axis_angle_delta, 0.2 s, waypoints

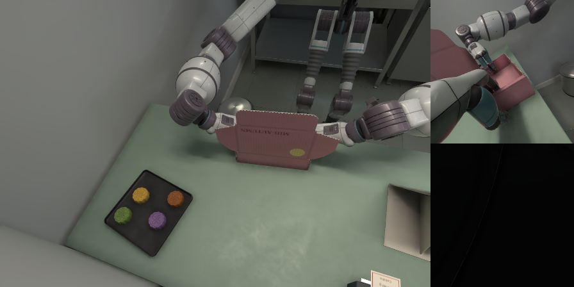R 797 -296 917, -4 9 -100, -18 98 10, 3, tips 22 46 153, 30 70 154, 6 69 154. L 767 -61 909, 1 -14 -99, -14 98 -14, 28, tips 22 -37 152, 29 -86 154, 6 -86 154. Base. Camera 1261 -119 1654, -49 -29 -82, -32 94 -14

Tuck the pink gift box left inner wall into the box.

right position: 0.0 0.0 -0.8; rotation: -0.28 0.96 -0.04 0.4; gripper: 0.0; thumb: 0.1 2.5 -1.0; index: 0.0 -1.9 -0.8; middle: 0.1 -0.8 -0.3
left position: 0.1 -0.2 1.6; rotation: 0.78 0.15 0.61 4.9; gripper: 3.3; thumb: 0.0 0.6 0.1; index: 0.1 0.0 0.0; middle: 0.0 0.0 0.1
base: 0.0 0.0 0.0
